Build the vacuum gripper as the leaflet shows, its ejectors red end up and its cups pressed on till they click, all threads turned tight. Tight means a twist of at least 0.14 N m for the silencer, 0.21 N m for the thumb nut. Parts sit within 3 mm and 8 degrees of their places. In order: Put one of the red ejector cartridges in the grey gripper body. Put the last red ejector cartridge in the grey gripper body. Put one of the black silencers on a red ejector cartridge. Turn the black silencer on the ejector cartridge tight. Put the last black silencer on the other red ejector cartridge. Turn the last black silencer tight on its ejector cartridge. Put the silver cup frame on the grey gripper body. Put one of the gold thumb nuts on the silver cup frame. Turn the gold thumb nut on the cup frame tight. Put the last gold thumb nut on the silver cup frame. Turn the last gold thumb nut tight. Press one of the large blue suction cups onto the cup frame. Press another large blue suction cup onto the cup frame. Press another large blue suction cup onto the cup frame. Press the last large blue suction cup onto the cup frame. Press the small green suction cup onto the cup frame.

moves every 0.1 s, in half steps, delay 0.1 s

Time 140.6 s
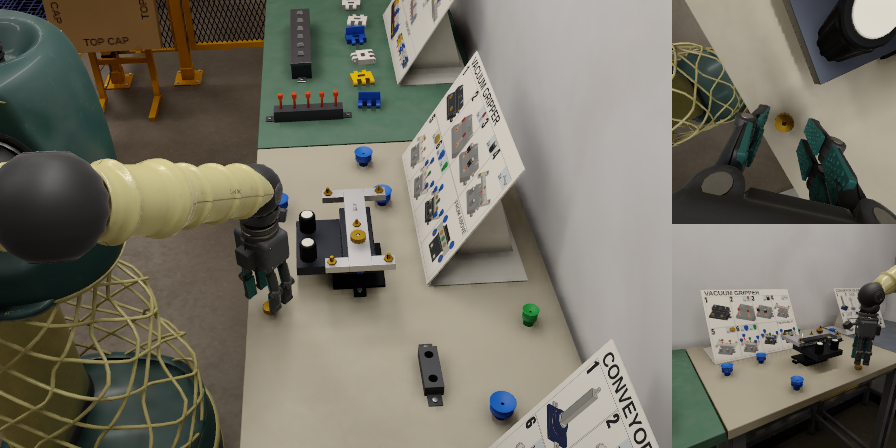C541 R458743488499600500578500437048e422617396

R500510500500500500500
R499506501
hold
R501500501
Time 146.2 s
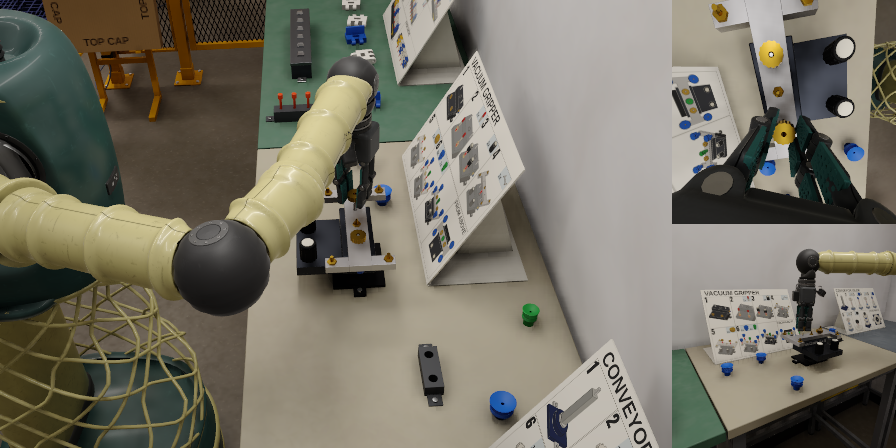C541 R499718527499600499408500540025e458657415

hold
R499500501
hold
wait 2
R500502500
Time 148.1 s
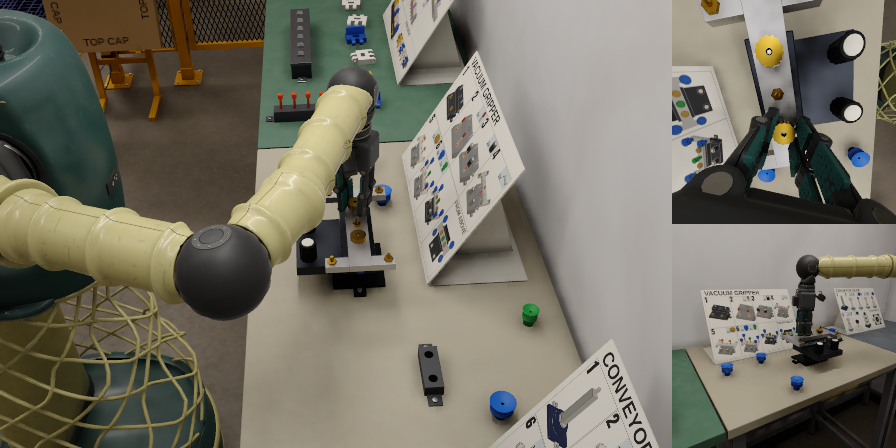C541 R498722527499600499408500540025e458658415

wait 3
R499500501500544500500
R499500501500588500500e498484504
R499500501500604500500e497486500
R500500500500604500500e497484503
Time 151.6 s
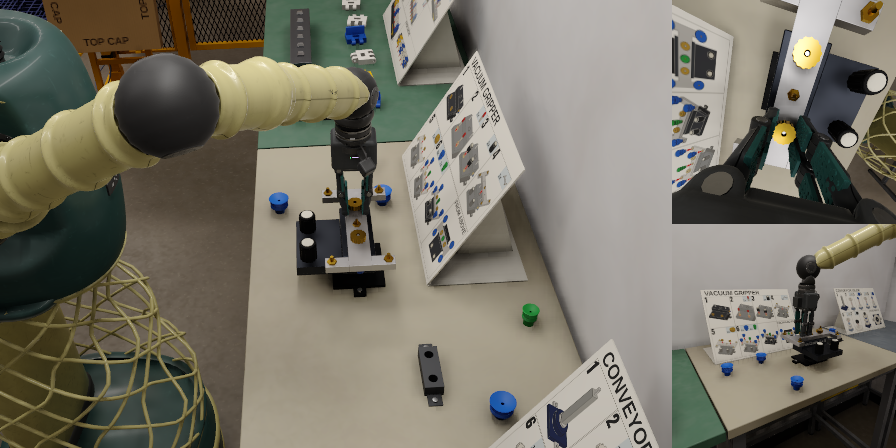C541 R499722527500600500400500509025e446611433

R499500501499552501500e472432564
R497500500499544501500e451396613
R499500501499542501500e440390642
R499498501497538500500e446412634
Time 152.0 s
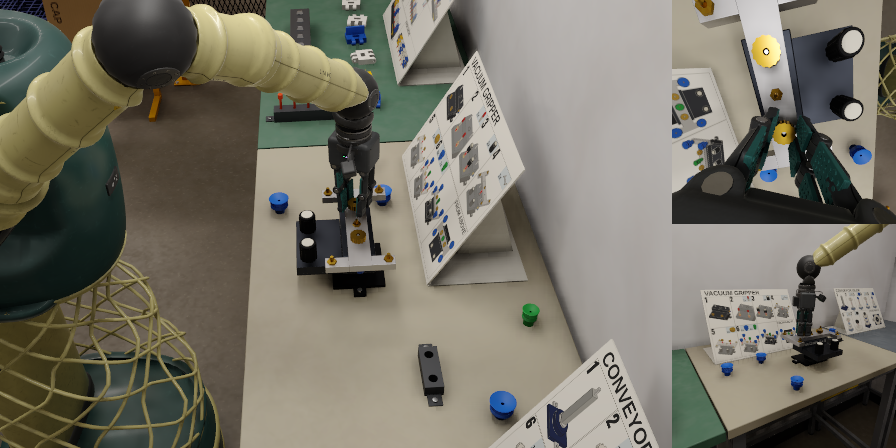C541 R499722527499600501412499547025e440596448

R500498500497524500500e468452584
hold
hold
R499498499499500499510
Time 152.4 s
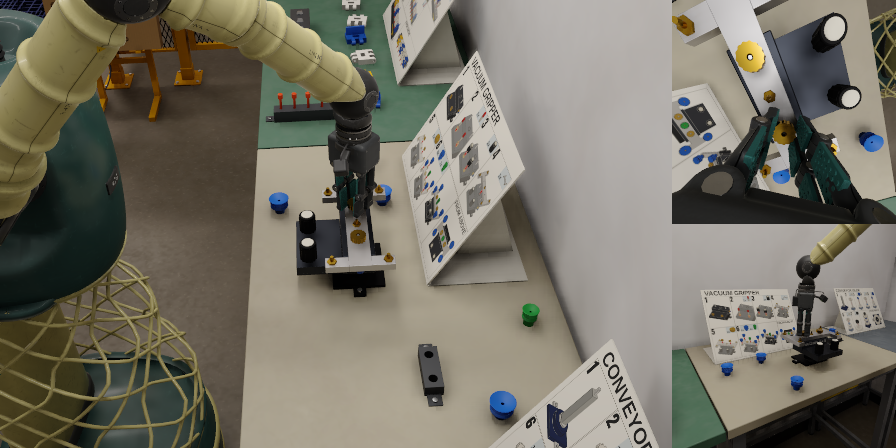C541 R499722527499600501420499559025e433585465

R499498499499500499508
hold
hold
hold
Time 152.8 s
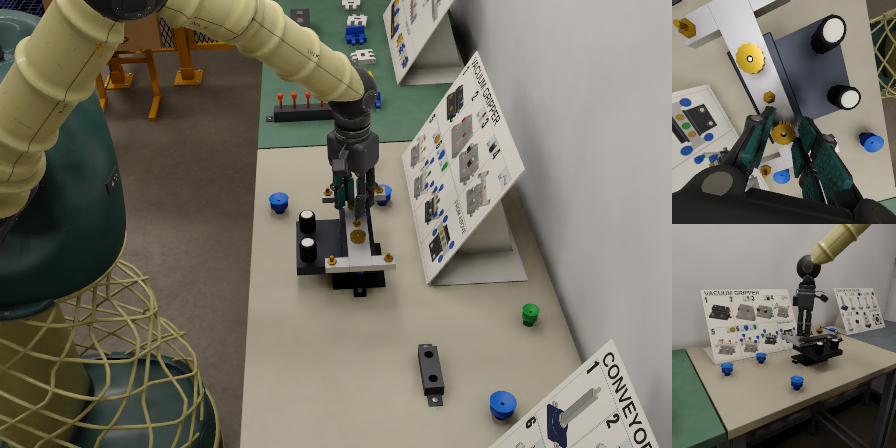C541 R499722527500600500420500560033e432584466

R500500503500470500500
R500500503500422500500e524532443
R500502500500392500500
R502502496500386500500e533552421
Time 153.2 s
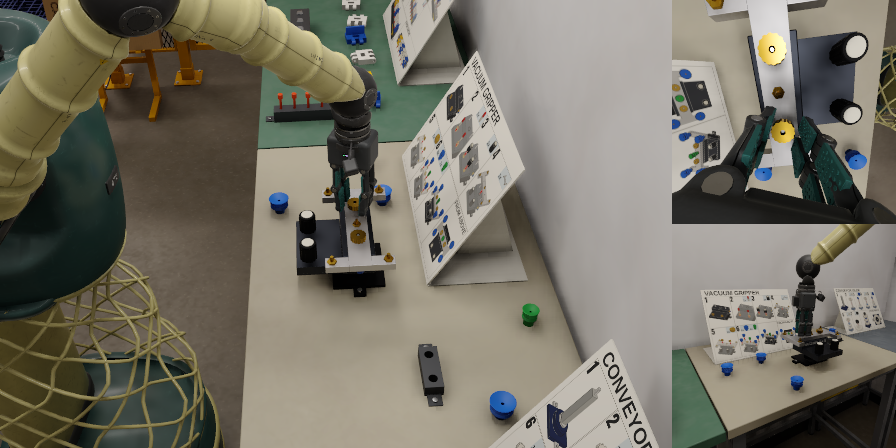C541 R499722527500600500403500526033e435587461

R500500500500386500500e533556424
R499500501500384500500e530558432
R500500500500384500500e527558440
R500500500500384500500e526558446
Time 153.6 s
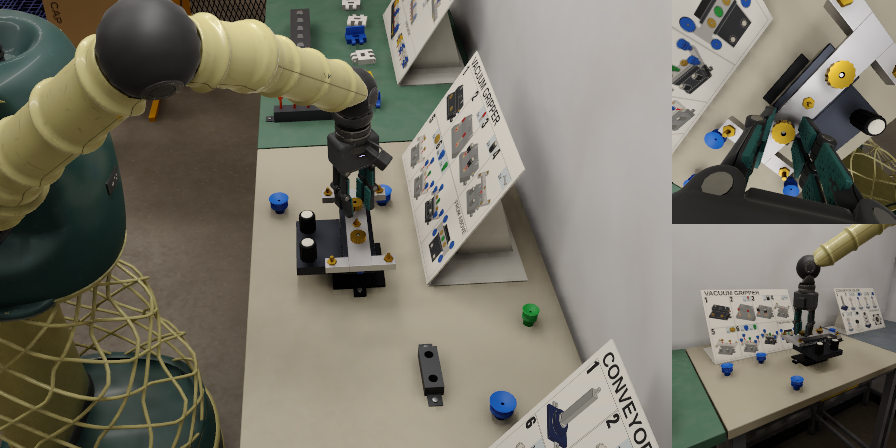C541 R498722527500600500418500443033e441599445

R500500500500386500500e523554451
R499502501500388500500e522552458
R499502501500390500500e520550463
R500500500500390500500e518550467
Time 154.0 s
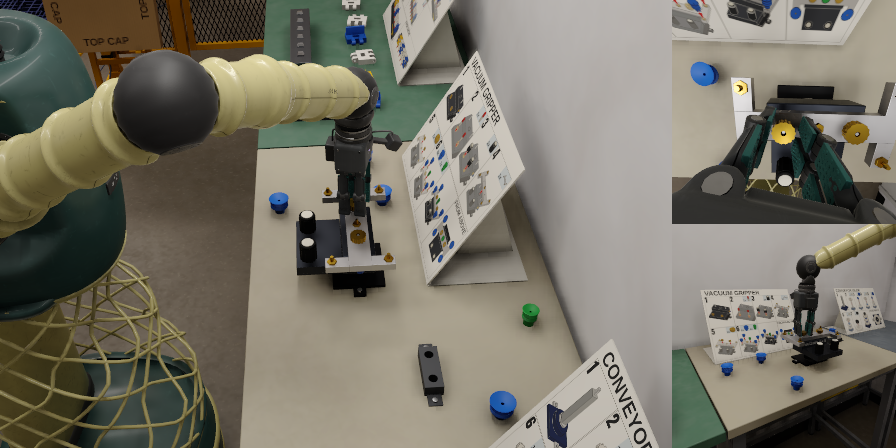C541 R499722527500600500478500402033e446610434

R500500500500390500500e517548471
R499500501500390500500e514546474
R500500503499390499500e514542477
R500500500499392499500
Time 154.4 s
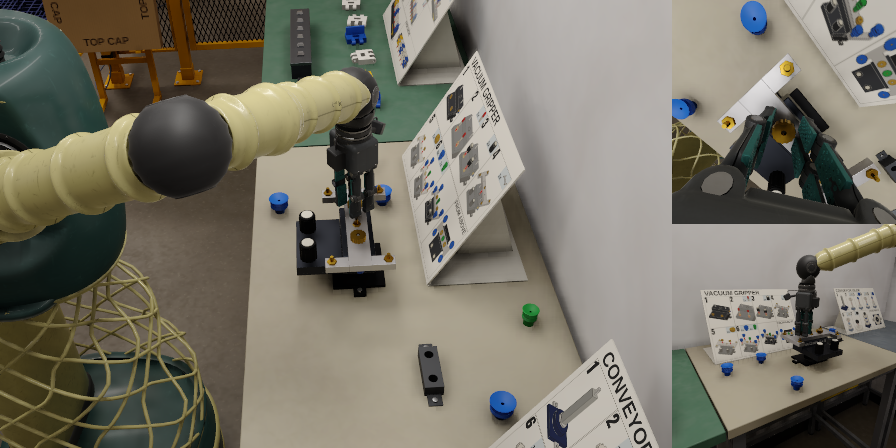C541 R498722527499600500565500424033e449621427

R500500500500394500500e512538481
R499500501500394500500
R500502500500394500500e509538483
R499502501500394500500e511540485
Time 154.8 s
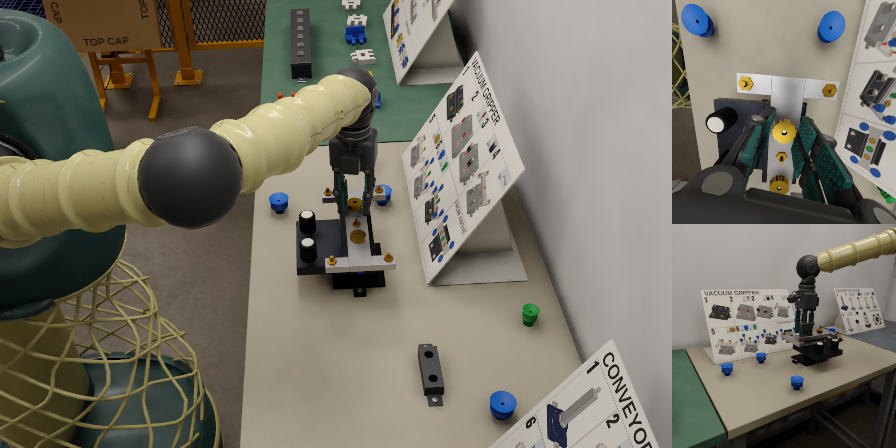C541 R499722527500600500600500493033e452628423

R499500501500396500500e509536486
R500500500500394500500e509532489
R501500501500394500500e509532492
R500500500500396500500
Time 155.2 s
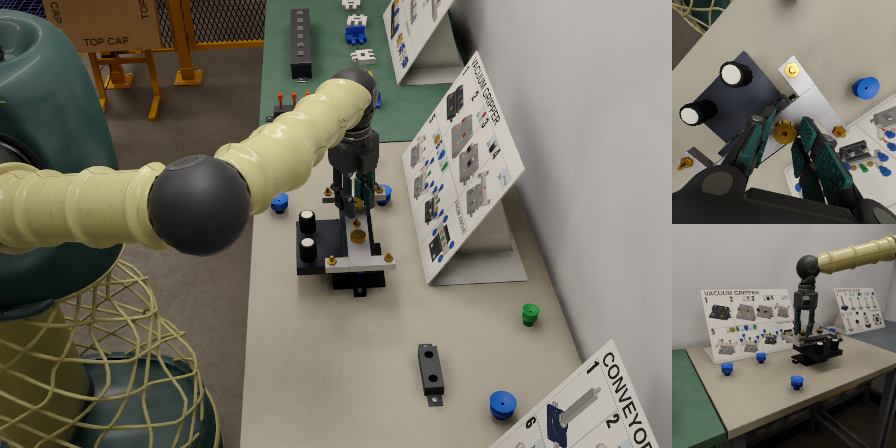C541 R498723527499600500575501566033e454636420

R499500501500396500500e506528492
R499500501500394500500e507532490
R500502500500394500500e507530493
R500500500500394500500e505526490
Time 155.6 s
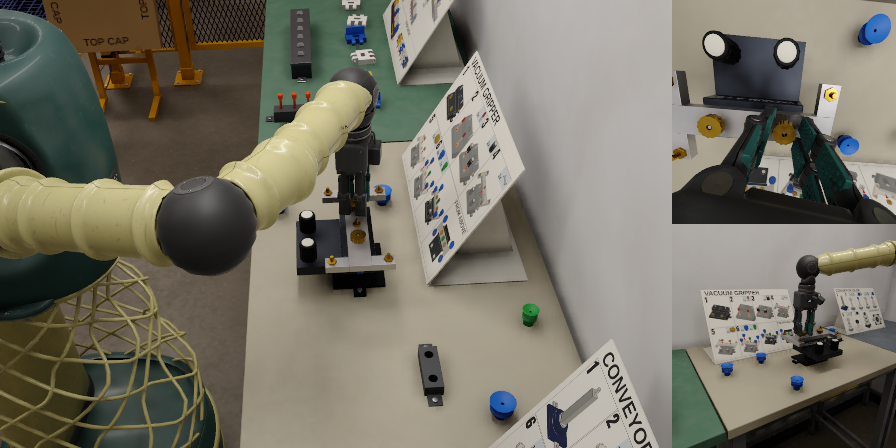C541 R498723527499600500506500600033e455642418

R499500501499394499500
R499500501500394500500e505524493
R500500503500396500500e506528495
R503500500500396500467e506530495
